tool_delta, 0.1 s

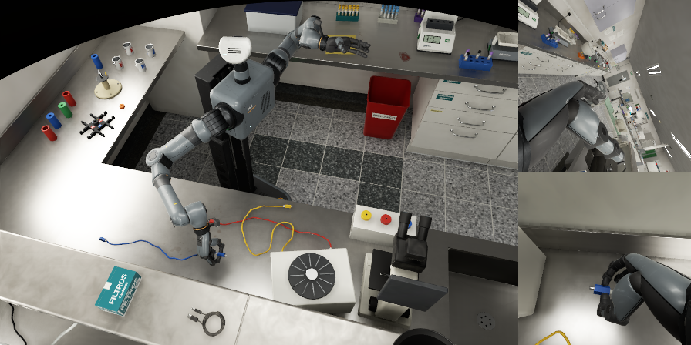R -246 1391 576, 55 83 -2, -45 28 -85, 4, tips 16 31 107, 25 56 108, 6 45 63, -14 43 56. L 336 977 1291, 46 -17 -87, -88 -24 -41, 96, tips 17 13 122, 29 -106 123, 6 -107 125, -18 -107 121. Base. Camera 1520, -5 82 57, 100 7 0

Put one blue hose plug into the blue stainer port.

R524474506509504517496t504515493i499488494m500500500r500499500 L500500501 B500500500
